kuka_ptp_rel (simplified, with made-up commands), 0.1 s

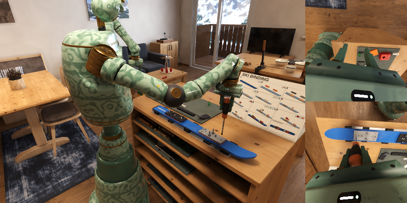R joints 63 22 -32 65 99 -145 30, 576 -276 228, 0 0 -100, -72 69 0, 29. L joints 11 122 -57 123 111 -41 -51, 210 522 183, 0 -1 -100, 94 34 0, 50. Torso joints 438. Base. Camera 141 -987 653, 11 89 -44, 99 -15 -4

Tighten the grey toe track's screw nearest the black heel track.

R: PTP_REL {A1 0.86, A2 1.08, A3 -2.75, A4 1.40, A5 2.47, A6 0.61, A7 -10.63}
R: GRIP(20.8)
L: PTP_REL {A1 0.04, A2 0.02, A3 -0.01, A4 -0.02, A5 0.07, A6 -0.02, A7 -0.07}
